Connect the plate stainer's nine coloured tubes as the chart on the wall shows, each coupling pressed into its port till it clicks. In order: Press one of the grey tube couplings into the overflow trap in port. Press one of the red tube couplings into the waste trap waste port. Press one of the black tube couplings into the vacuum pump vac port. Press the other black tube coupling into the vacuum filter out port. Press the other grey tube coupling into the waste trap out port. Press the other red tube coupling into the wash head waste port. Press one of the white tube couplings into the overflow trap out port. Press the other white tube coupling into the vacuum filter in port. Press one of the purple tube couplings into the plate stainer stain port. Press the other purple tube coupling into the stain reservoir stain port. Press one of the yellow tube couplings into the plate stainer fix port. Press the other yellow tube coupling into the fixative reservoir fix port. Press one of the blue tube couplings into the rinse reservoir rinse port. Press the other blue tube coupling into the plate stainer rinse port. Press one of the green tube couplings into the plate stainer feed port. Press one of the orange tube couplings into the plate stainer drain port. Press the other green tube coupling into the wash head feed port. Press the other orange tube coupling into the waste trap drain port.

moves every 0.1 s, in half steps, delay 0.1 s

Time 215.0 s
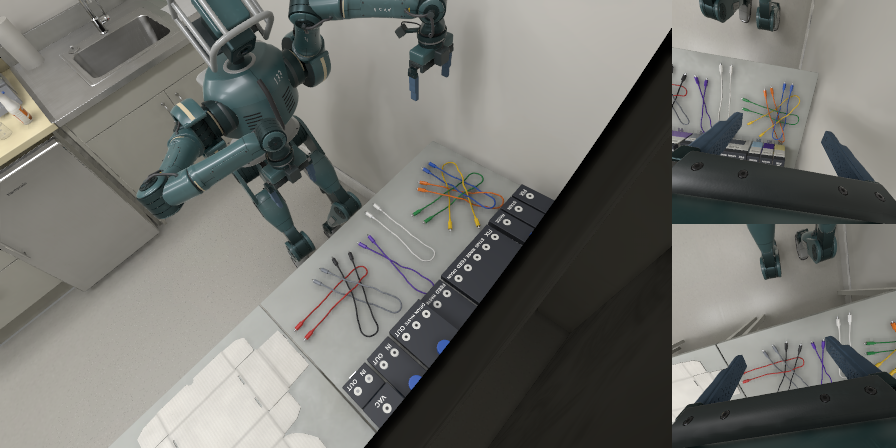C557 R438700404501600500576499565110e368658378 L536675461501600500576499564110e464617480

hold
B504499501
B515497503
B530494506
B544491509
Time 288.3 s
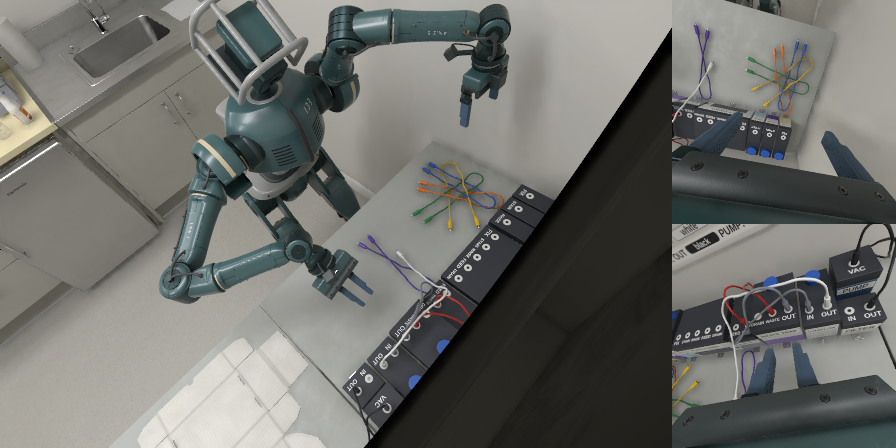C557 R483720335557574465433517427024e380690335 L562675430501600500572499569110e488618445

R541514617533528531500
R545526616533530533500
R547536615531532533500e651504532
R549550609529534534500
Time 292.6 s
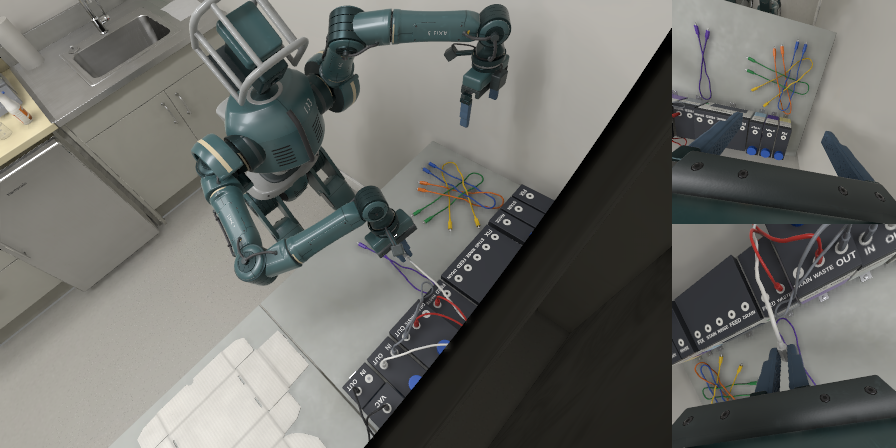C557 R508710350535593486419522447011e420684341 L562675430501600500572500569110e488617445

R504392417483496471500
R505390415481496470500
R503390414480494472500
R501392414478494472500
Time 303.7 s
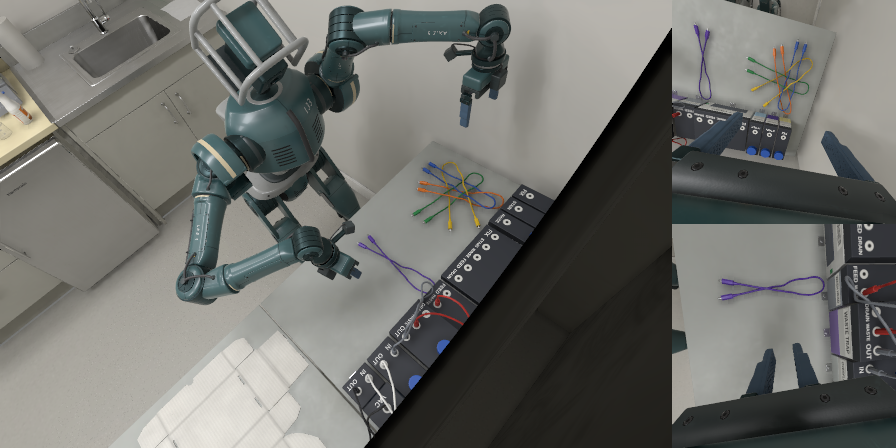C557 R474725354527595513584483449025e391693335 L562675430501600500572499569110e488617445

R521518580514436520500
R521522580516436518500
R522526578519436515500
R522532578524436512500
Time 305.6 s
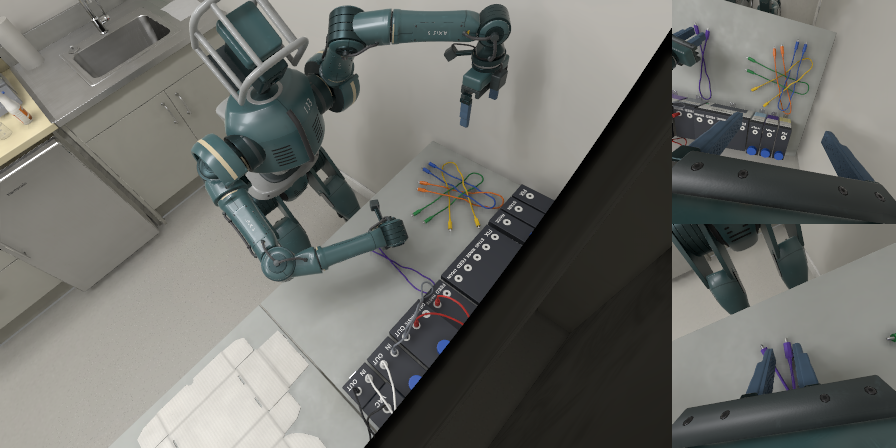C557 R484753395468581549584500554025e429707352 L562675430501600500572500569110e488617445

hold
R498522508500502500500
R498544516502504500500
R497548514
R499536506
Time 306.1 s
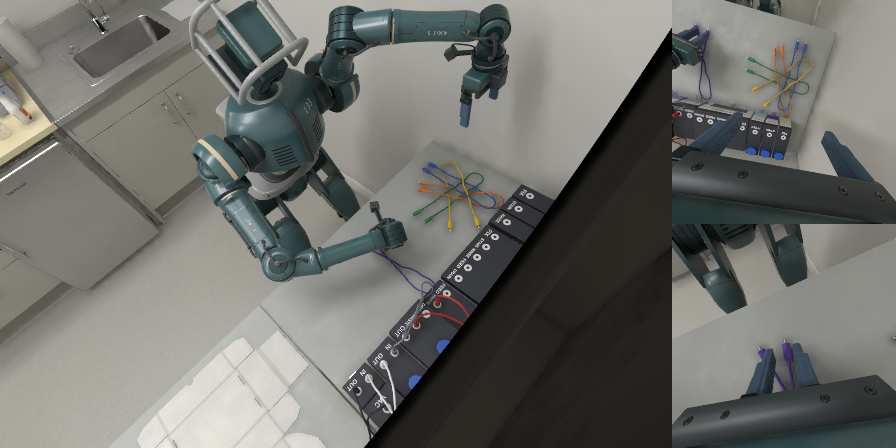C557 R484759397468580551585500553025e428710353 L562675430501600500572500569110e488617445

R500524502
R500514500
R500506500
hold
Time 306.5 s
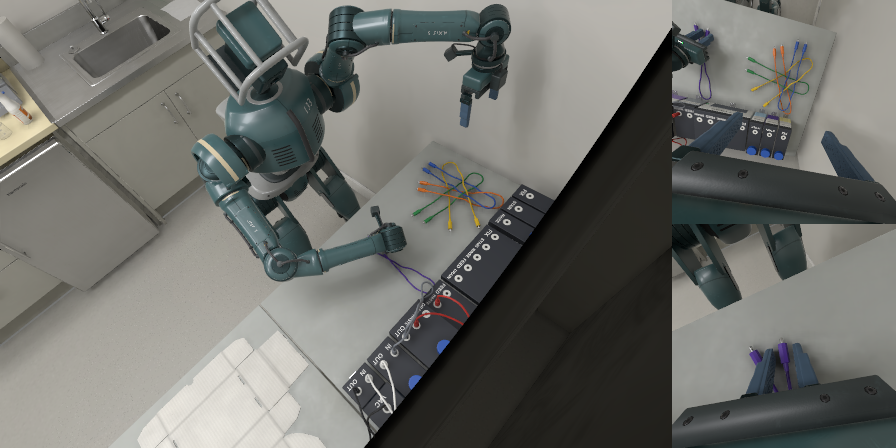C557 R483763397468580551585500553025e428711354 L562675430501600500572499569110e488617445

R500504500500500500475
hold
hold
hold
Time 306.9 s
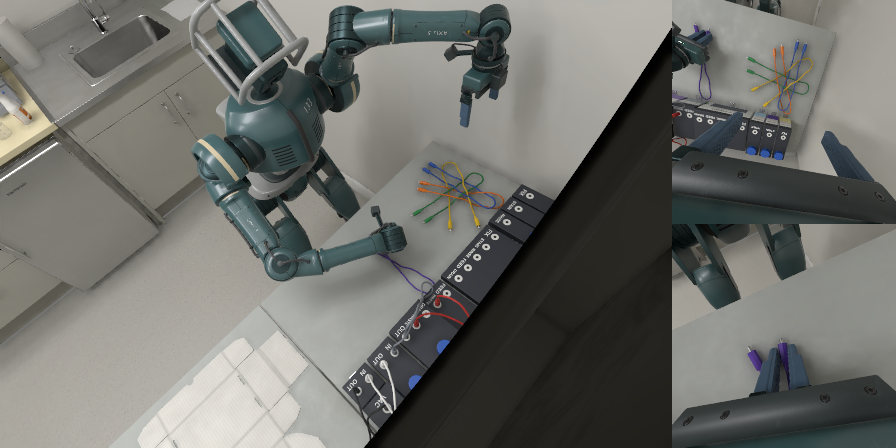C557 R484763397469580551585499553011e428711354 L562675430501600500572500569110e488617445

hold
hold
R500478498
R505450497499500498500
R520416493496496483500
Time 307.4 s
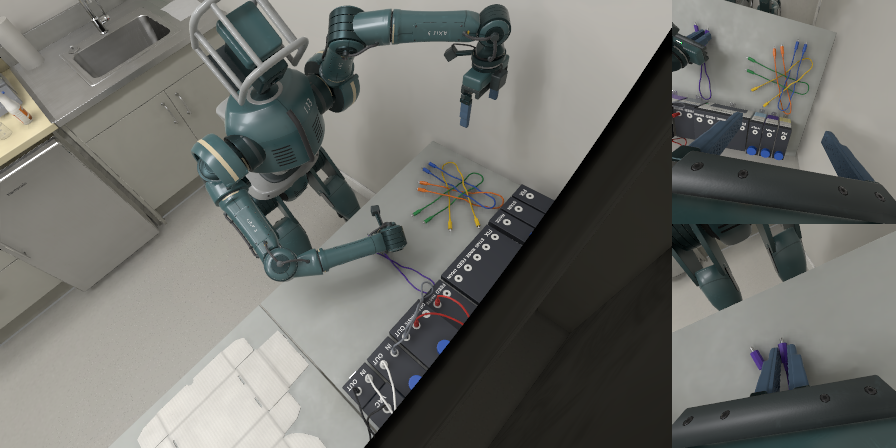C557 R484758397469581551585499553011e428709353 L562675430501600500572499569110e488617445

R534398486493492469500
R555392477490488456500
R571400472488484448500
R584414470484482442500
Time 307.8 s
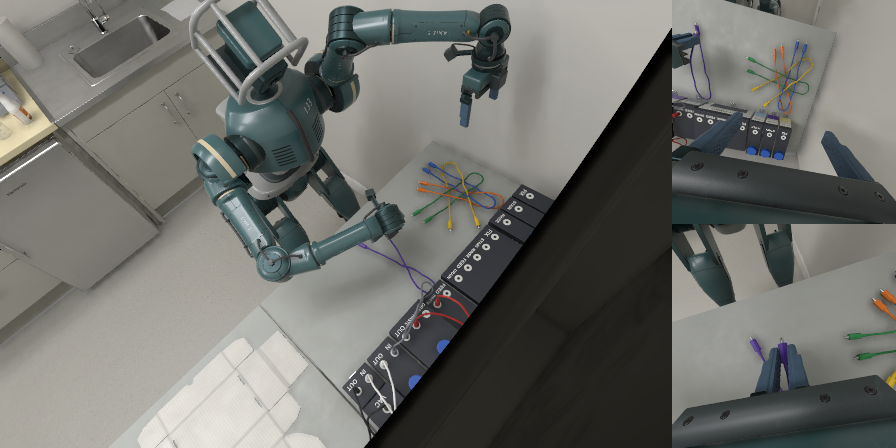C557 R495737393490590543577479560011e429699349 L562675430501600500572499569110e488617445

R591426467480482441500
R595440466475480442500
R595450466471480443500
R598460465467480444500
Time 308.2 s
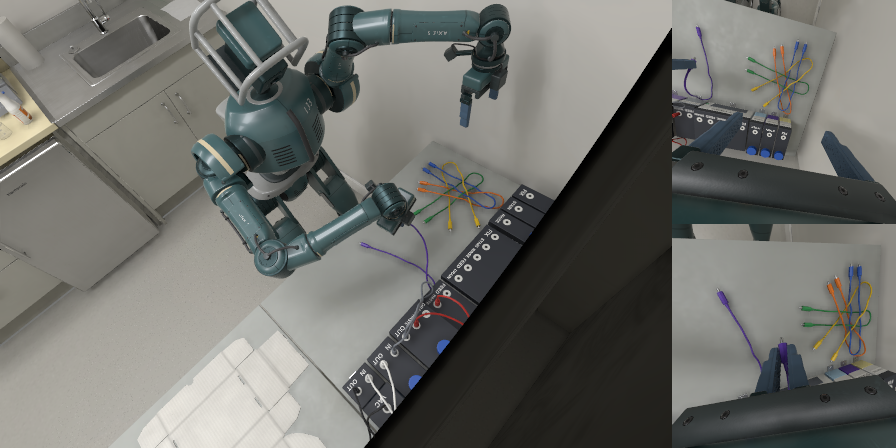C557 R514724386524593528555463575011e432691348 L562675430501600500572499569110e488617445

R600468463464482446500
R602478464460482447500
R602486464457482450500
R604496464454484451500
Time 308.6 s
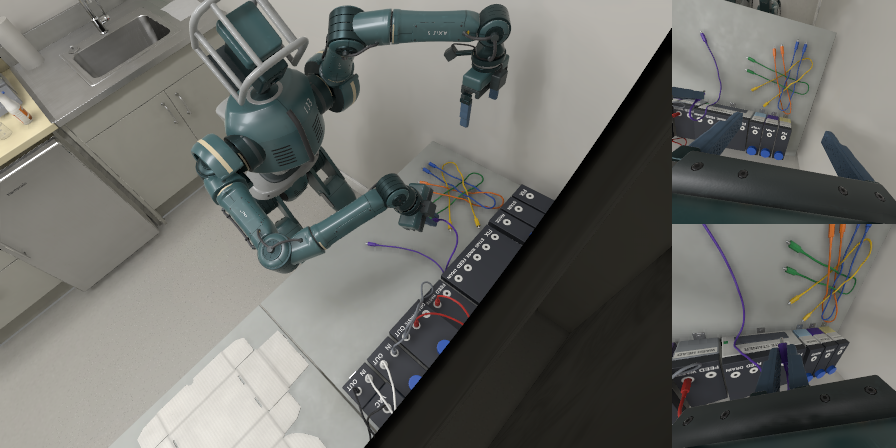C557 R535718379555583509531470590011e435688350 L562675430501600500572499569110e488617445

R606508463452486455500
R608528463451490457500
R601544468456492462500
R576552478471496476500
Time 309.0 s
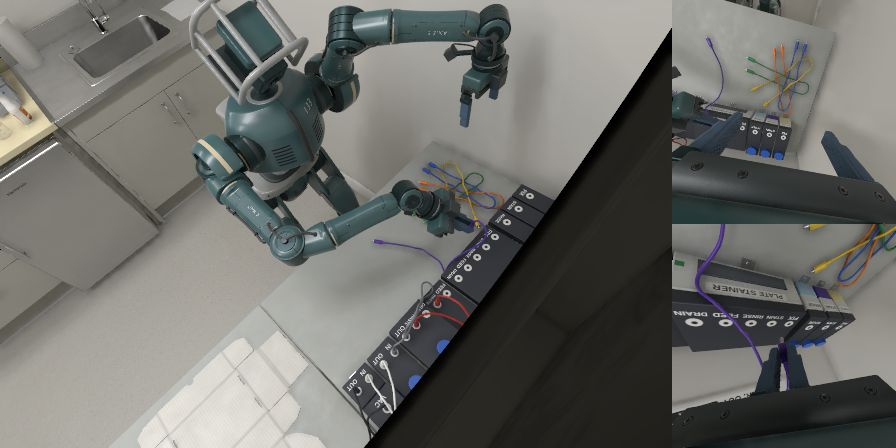C557 R557722371577563490517495598011e442692357 L562675430501600500572499569110e488617445

R547548487
R520532495497500497500
hold
hold
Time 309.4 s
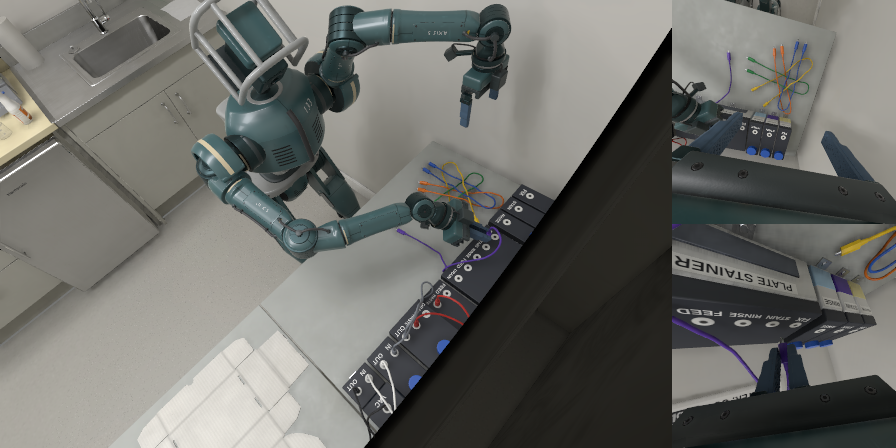C557 R563729370580558486517500599011e446695362 L562675430501600500572499569110e488617445

hold
R500502500
hold
R501504496
R500510490
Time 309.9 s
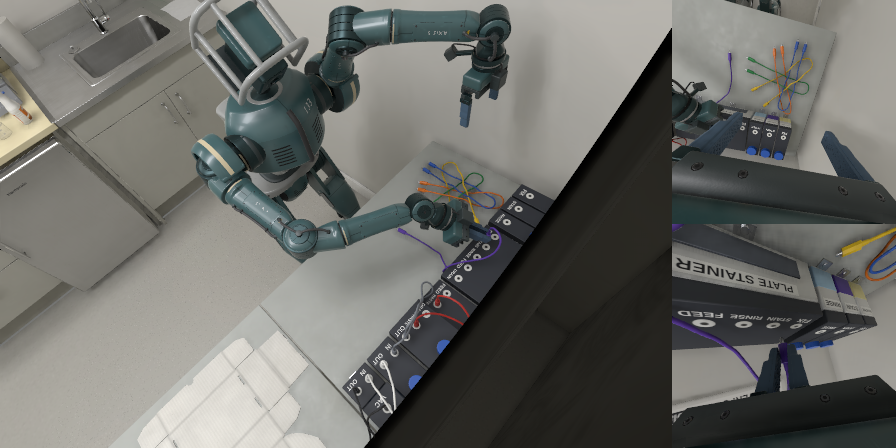C557 R563729370580558487517500599011e446695362 L562675430501600500572499569110e488617445

R499516487
R498518491500500498500
R499516496
R500514498
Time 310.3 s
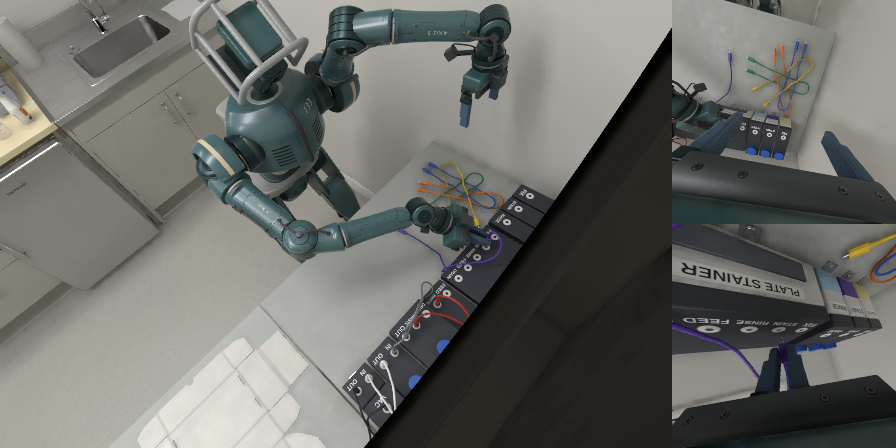C557 R563732368580558487517499599011e445697362 L562675430501600500572500569110e488617445

R500516500500500502500
R498524501499500504500
R495532503500500506500
R493544502502500509500
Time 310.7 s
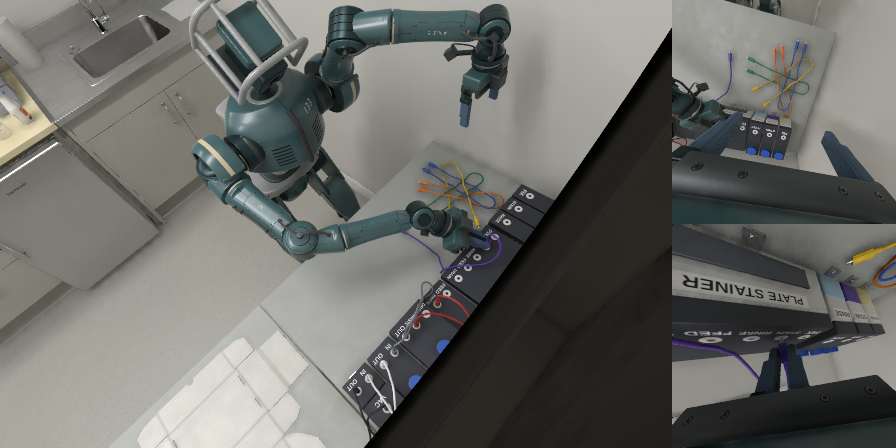C557 R563735368580558486517500599011e445697362 L562674430501600500572499569110e488617445

R491556502503500513500
R489566501504500516500
R489570503
R489562503504502516500
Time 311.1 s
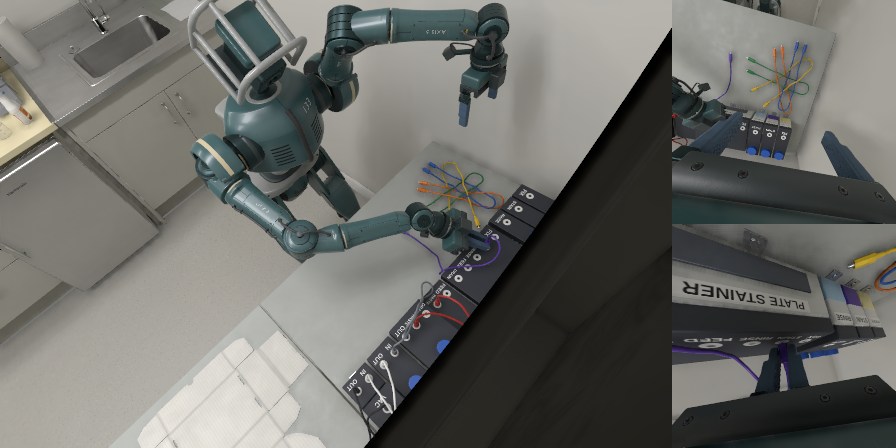C557 R563736368580558487516500599011e445698363 L562674431501600499572499569110e488617445

R491548502503502513500
R496526501502502507500
R500508502501500502500
R502496500500500500500e500502500
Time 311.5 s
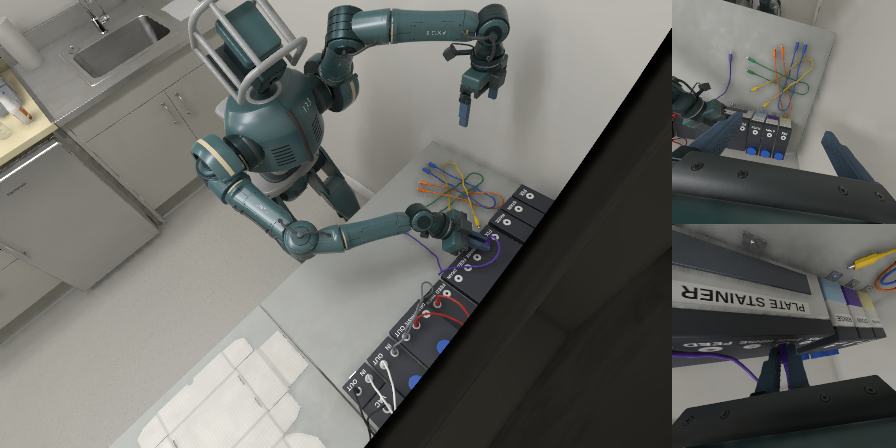C557 R563736368581558487517500599011e445698362 L562675430501600500572499569110e488618445

R504492501e501506504
Re501500502
hold
R502490500
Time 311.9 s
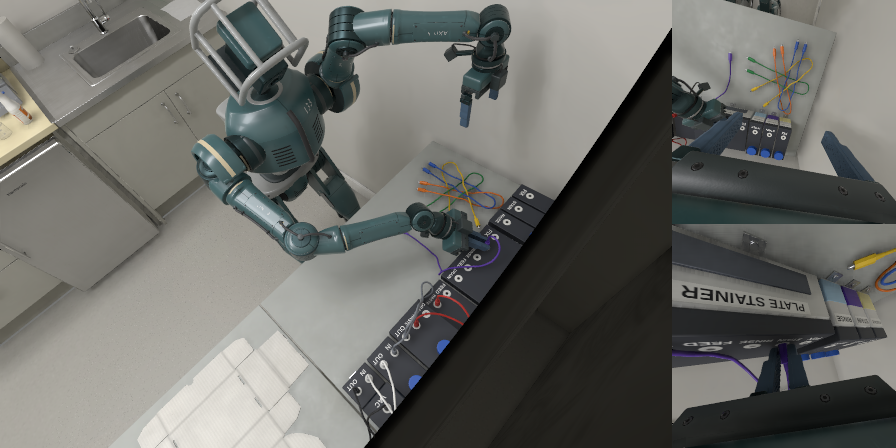C557 R563736368580558487517500599011e445699363 L562675430501600500572499569110e488618445

hold
hold
R502496500500500498510
R500500500500500500508
R498502501
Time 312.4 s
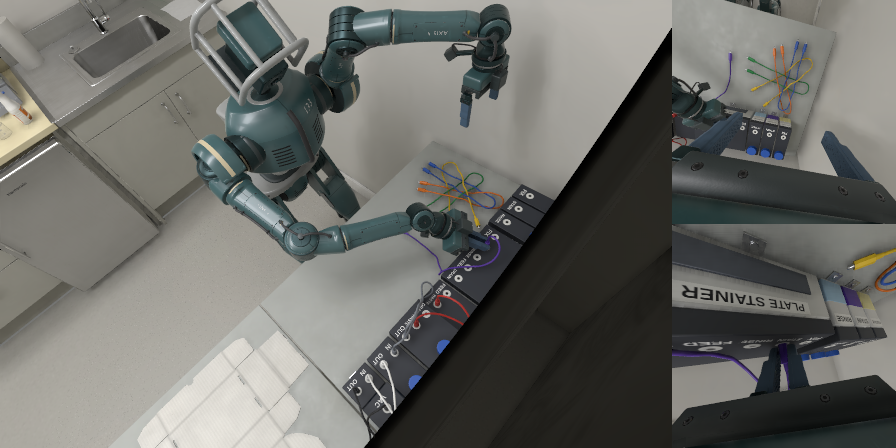C557 R563736368580558487517499599018e445698363 L562674430501600500572499569110e488617445

R494502500
R487482501500500498500
R475462500
R453442498500502500500
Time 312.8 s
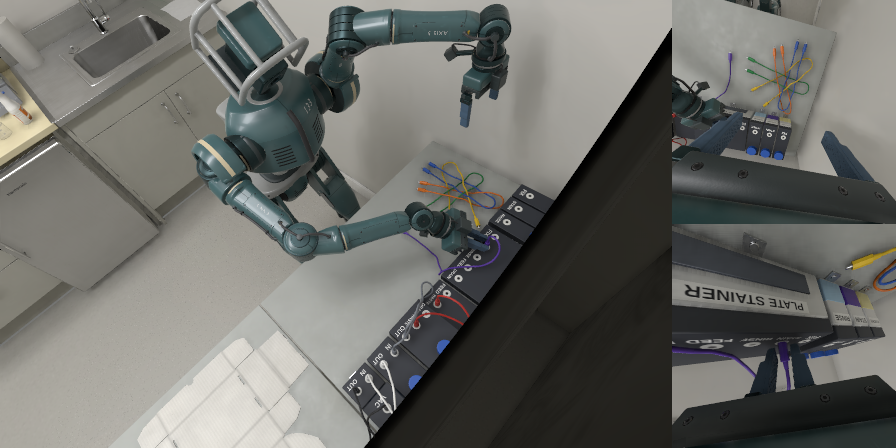C557 R561733368580558487517499599019e443697360 L562675430501600500572500569110e488618445

R429434495501506504506
R410434488504510509500
R400440481505512512500
R395448474506514516500
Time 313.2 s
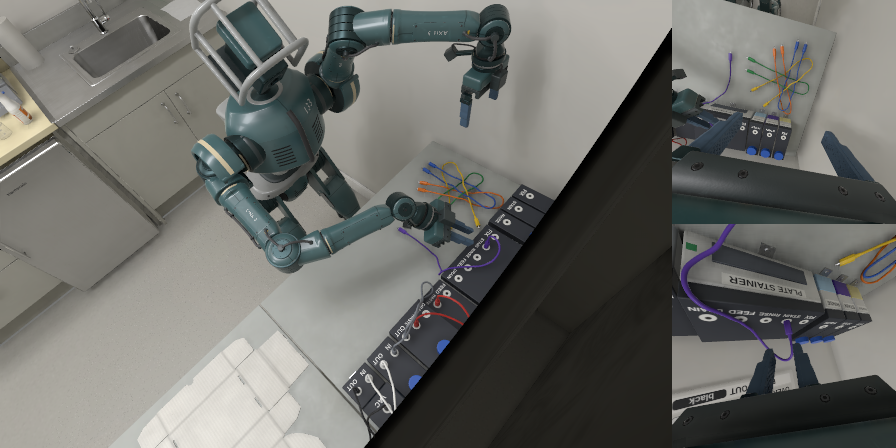C557 R546720366578561484521499598025e431691348 L562675430501600500572500569110e488618445

R392456469508516518500
R389464466508518518500e433474463
R386470461508520518500
R385474459508520518500
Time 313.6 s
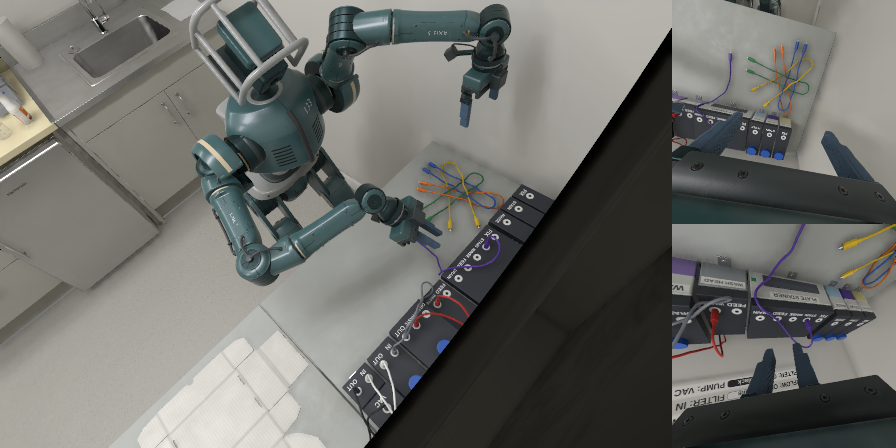C557 R523711360568570478533497594025e417685340 L562675430501600500572500569110e488617445

R385480457505520520500
R386484455505520520500
R389488456506518518500
R406494462505514514500
